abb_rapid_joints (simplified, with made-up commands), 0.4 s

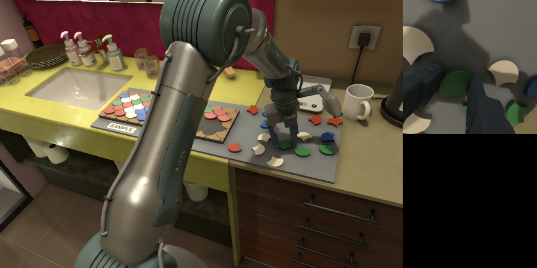R joints 12 38 98 -14 39 156, 608 -165 847, 7 -17 -98, 37 -91 18, 37. Torso joints 109. Base. Camera -76 -242 1500, 65 37 -67, 40 -91 -12
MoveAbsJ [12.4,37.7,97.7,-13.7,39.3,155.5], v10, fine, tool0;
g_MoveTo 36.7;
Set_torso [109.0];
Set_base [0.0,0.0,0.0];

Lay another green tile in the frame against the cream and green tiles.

MoveAbsJ [11.8,35.6,97.6,-13.2,41.2,153.7], v30, fine, tool0;
g_MoveTo 31.3;
Set_base [0.1,0.0,0.0];
